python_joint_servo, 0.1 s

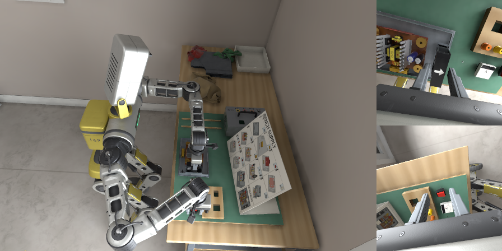R joints 102 75 -96 114 -85 94 -51, 380 -340 963, 0 0 -100, -100 1 0, 42. L joints 91 -1 -92 86 92 -88 86, 383 -87 920, 0 0 -100, 0 -100 0, 37. Torso joints 377. Base. Camera 310 -742 1988, 2 64 -76, 100 3 5
right.servo_j([1.789, 1.311, -1.676, 1.991, -1.480, 1.643, -0.884])
right.gripper.move(0.042)
left.servo_j([1.595, -0.010, -1.601, 1.505, 1.599, -1.544, 1.510])
left.gripper.move(0.037)
torso.move(0.377)
base.move(0.000, 0.000, 0.000)

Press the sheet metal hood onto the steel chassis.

left.servo_j([1.651, -0.008, -1.541, 1.498, 1.651, -1.607, 1.504])
